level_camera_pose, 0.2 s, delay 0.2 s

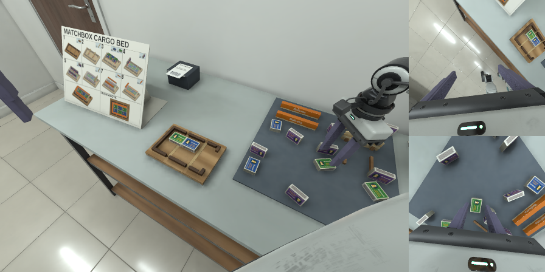R 378 456 336, -1 100 0, -7 0 100, 49. L -380 217 223, 0 100 0, 93 0 38, 128. Base. Head -22 48. Camera 524, 0 74 67, 100 0 0
R594614334499600500493500600049 L405554306500600500593500538128 B500500500 E500500

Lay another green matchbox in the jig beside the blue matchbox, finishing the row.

R596621334500600500493500600049 E499500
